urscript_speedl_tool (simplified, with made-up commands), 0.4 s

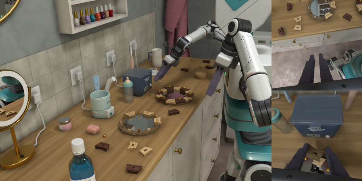R 108 612 1613, -53 83 17, 51 15 85, 54. L 265 446 1006, -29 94 15, 48 0 88, 14. Base. Camera 715, -2 39 92, 100 5 0

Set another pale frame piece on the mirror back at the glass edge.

right: speedl(in_tool([-0.030, -0.236, 0.008, -0.05, -0.10, -0.32]), a=5)
right: rq_move(163)
left: speedl(in_tool([0.000, 0.000, 0.000, 0.00, 0.00, 0.00]), a=5)
left: rq_move(227)
set_base([0.000, 0.000, 0.000])
